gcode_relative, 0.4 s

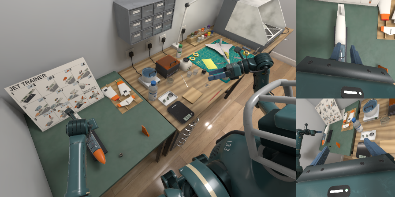R 429 -145 1109, 48 70 -53, 56 -71 -43, 110. L 489 506 950, 48 5 -87, 9 -100 -1, 30. Base. Camera 91 378 1582, 55 -28 -78, -42 -91 2

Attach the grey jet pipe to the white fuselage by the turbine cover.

T2 G91 G1 X-77.2 Y-37.5 Z6.4 A0.3 B-9.8 C-7.4 S30.2
